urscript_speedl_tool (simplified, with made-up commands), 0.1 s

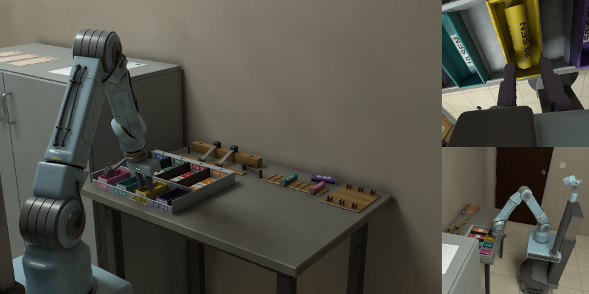R -239 671 1634, 13 98 15, 76 0 -65, 28. Base. Camera 724, 0 32 95, 100 1 0

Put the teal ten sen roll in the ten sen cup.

speedl(in_tool([0.030, 0.010, -0.068, 0.00, 0.00, 0.00]), a=5)
rq_move(156)
set_base([0.000, 0.000, 0.00])
